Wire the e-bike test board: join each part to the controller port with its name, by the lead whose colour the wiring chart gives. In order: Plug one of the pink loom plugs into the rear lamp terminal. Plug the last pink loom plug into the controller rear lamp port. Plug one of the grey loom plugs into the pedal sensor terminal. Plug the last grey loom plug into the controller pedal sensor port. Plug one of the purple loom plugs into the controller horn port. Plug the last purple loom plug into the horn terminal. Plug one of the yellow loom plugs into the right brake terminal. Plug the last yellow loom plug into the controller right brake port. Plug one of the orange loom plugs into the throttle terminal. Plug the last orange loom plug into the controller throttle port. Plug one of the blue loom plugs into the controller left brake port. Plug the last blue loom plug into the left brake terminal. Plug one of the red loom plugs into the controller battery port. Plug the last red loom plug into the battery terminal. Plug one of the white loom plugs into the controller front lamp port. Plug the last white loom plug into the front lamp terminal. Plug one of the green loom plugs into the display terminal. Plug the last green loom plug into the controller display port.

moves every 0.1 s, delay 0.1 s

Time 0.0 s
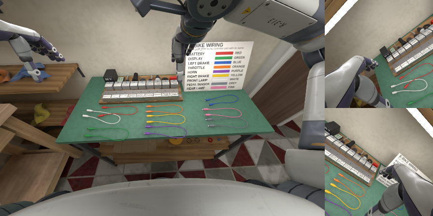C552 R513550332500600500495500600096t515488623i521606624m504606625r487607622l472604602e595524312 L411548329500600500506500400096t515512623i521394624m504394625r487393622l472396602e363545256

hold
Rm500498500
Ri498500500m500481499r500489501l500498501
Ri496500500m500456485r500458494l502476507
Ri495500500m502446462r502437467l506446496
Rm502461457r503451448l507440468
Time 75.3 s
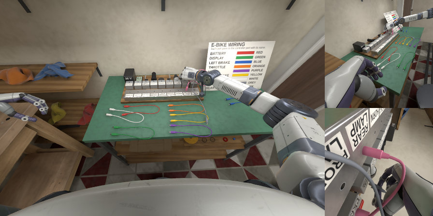C552 R540615413505550586401495509002t519535605i519557608m507546562r490543556l478542551e608578304 L377590311550584478440515422024t515472624i521434625m504434625r488433622l473431609e360550227

R500504500
R500504500
Rt500508497i501490495m500499501
Rt500509496i501489494
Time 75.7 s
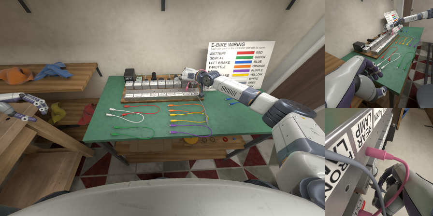C552 R540616413505550586401494509001t518535605i519557608m507545562r490543556l478542551e608579304 L377590311550584478440515422024t515472624i521434625m504434625r488433622l473431609e360550228

Rt501511495i502488493
Rt501514493i503486492
Rt502515492i504484491
Rt502517491i503483489
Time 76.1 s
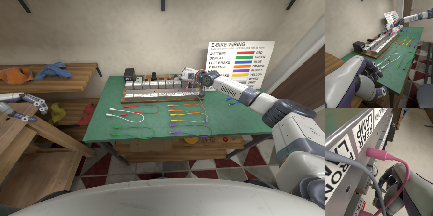C552 R540616413505550586401494509000t518535605i519556608m507545563r490543556l478542551e608579304 L377590311550584478440515422024t515472624i521434625m504434625r488433622l473431609e360550228

R501502500t502519489i504481487
R501504499t503520488
R500507497i504480486
R500508496
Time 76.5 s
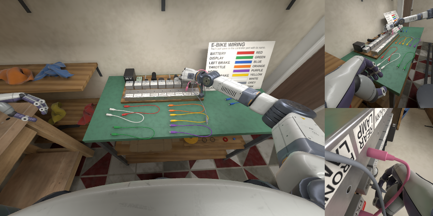C552 R540616413505550587401494509000t517536605i519556608m507545563r490543556l478542551e608579304 L377590311550584478440515422024t515472624i521434625m504434625r488433622l473431609e360550228

R500510495
R500510495
R500511495
R500512495
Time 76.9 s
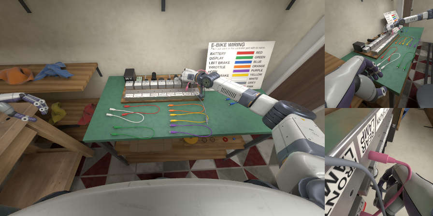C552 R540617412504549587401494509000t516536606i519556608m507545563r490543556l478542551e608580303 L377590311550584478440515422024t515472624i521434625m504434625r488433622l473431609e360550228

R501513495
R501513495
hold
R501513497
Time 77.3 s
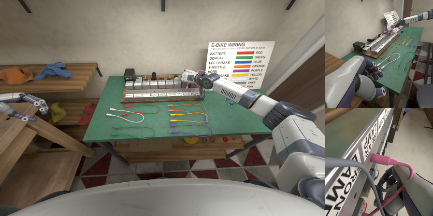C552 R540617411504549587401494508000t515536606i518557608m507545563r490543556l478542551e609581302 L377590311550584478440515422024t515472624i521434625m504434625r488433622l473431609e360550228

R502513497
hold
R502512498
hold
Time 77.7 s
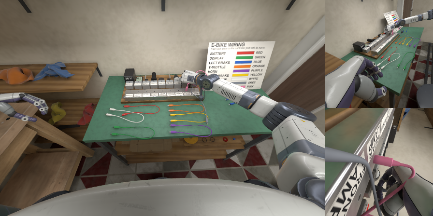C552 R540618410504549587401494508000t515536606i518557609m507545563r490543556l478542551e609581302 L377590311550584478440515422024t515472624i521434625m504434625r488433622l473431609e360550228

R502512499
hold
hold
hold
R502509499
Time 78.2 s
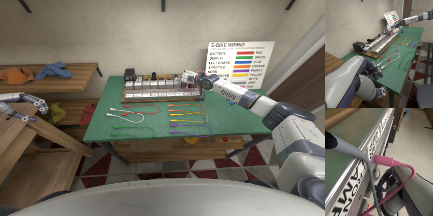C552 R540618411504549587401494508000t515536606i518557609m507545563r490543556l478542551e609581303 L377590311550584478440515422024t515472624i521434625m504434625r488433622l473431609e360550228

R502507499
R502504499
R502502499
R502499499
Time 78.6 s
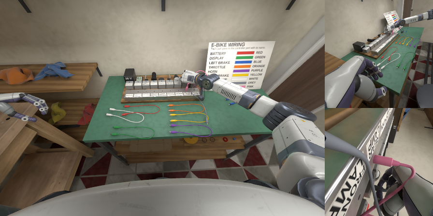C552 R540618410504550587401494508000t515536606i518557609m507545563r490543556l478542551e609581302 L377590311550584478440515422024t515472624i521434625m504434625r488433622l473431609e360550228

R501497499
hold
hold
hold
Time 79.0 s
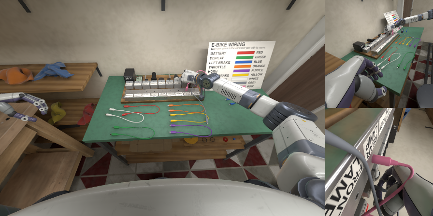C552 R540618410505550586401495508000t516535606i519557609m507545563r490543556l478542551e609580302 L377590311550584478440515421024t515472624i521434625m504434625r488433622l473431609e360550227

R500499499
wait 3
Rt502513493i503487492
Rt500502499i500497499
Rt500498500i500502500
R501500500t500496501i500504500
Rt500493500i499509499m500500502r500499501l500499501
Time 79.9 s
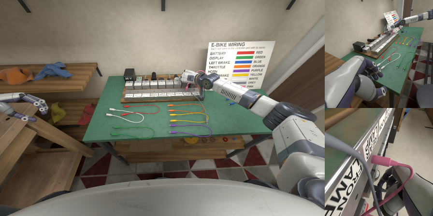C552 R540618410505550586401495509003t516534606i518559609m507545563r490543556l478542551e609581302 L377590311550584478440515421024t515472624i521434625m504434625r488433622l473431609e360550227

Rt500492500i499510499m500499506r500500503l501498504
Rt501496499i499506499m500498507r500499504l501499503
Rt501500500i500501500m500499507r500496505l501498505
R499498496i500499500m499500505r500498505l500500503
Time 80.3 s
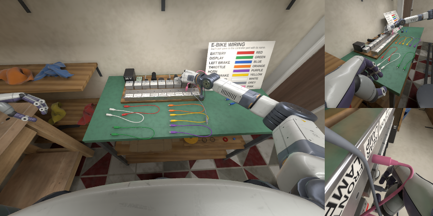C552 R540618410505550586401495509014t517526606i517568608m507543569r490542560l478541554e609580302 L377590311550584478440515421024t515472624i521434625m504434625r488433622l473431609e360550227

R499494487m499501504r500499505l500500503
R500484479498501500500
R500469475494504500500m500500501r500500502
R500456474490507501500l501499501
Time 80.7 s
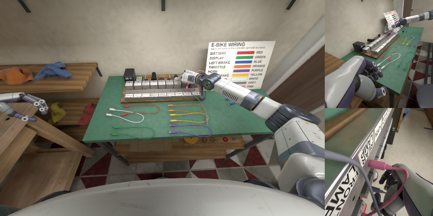C552 R540614405505552585401495509013t517527607i517567608m506544574r490540565l478540558e612581298 L377590311550584478440515421024t515472624i521434625m504434625r488433622l473431609e360550227

R502454468484510502500
R505460461480511503500
R508470454476511504500l500500501
R510481450474510505500
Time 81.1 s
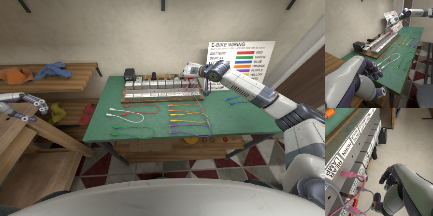C552 R541599391514569571403495523013t517528607i517567608m506543574r490540566l479539559e618575296 L377590311550584478440515421024t515472624i521434625m504434625r488433622l473431609e360550227

R511490448472508506500
R513495447472504507500
R515501447471499507500
R517507449472495507500
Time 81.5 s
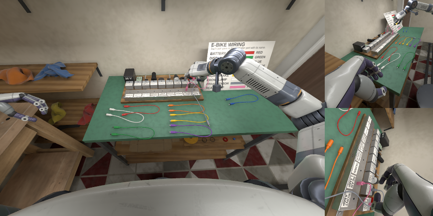C552 R546595370513590542406498533013t517528607i517567608m506543574r490540566l478540560e624569290 L377590311550584478440515421024t515472624i521434625m504434625r488433622l473431609e360550227

R520515452472491507500
R524525455473488507500
R529537460475486506500
R529546465477486504500e508505484
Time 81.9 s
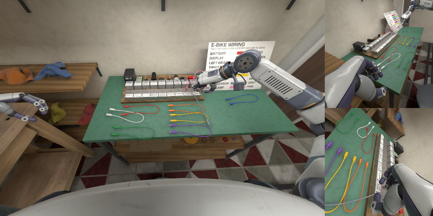C552 R554602350502600509402500522013t517528607i517567608m506543574r490540566l478540560e629569282 L377590311550584478440515421024t515472624i521434625m504434625r488433622l473431609e360550228

R525550473481487503500
R518547481485489502500
R512539488489492501500
R506527493493495500500
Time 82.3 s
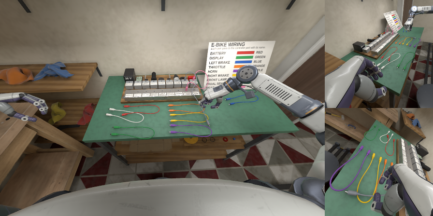C552 R563620340499599485400500505013t517528607i517567608m506543574r490540566l478540560e630573280 L377589311550584478440515421024t515472624i521434625m504434625r488433622l473431609e360550227

R503514497
hold
hold
hold
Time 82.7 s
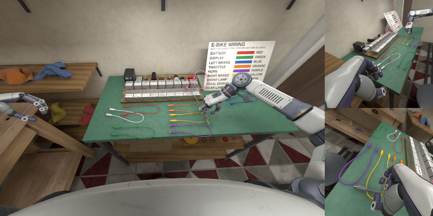C552 R564625338500598481400500502013t517528607i517567608m506543574r490540566l478540560e629574280 L377589311550584478440515422024t515472624i521434625m504434625r488433622l473431609e360550228

R500501498498498500500
R500502495497496500500
R499504492495494500500
R499504490494493500500
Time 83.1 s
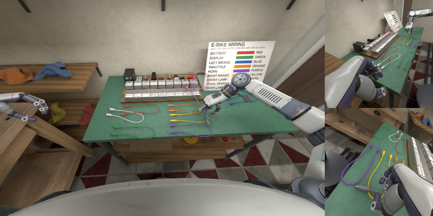C552 R564626336501597478400500498013t517528607i517567608m506543574r490540566l478540560e628575281 L377589311550584478440515422024t515472624i521434625m504434625r488433622l473431609e360550227

R500505489492492499500
R501506488492491499500
R500510488492491499500
R500514490493492500500
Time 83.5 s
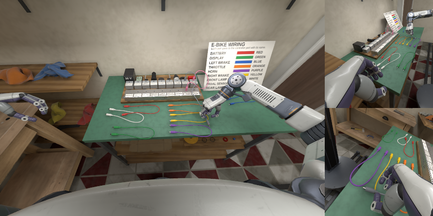C552 R564628331505595468401500486013t517528607i517567608m506543574r490540566l478540560e626577284 L377589311550584478440515422024t515472624i521434625m504434625r488433622l473431609e360550227

R500517494
R500517497498498500500
R500514499
R500510500
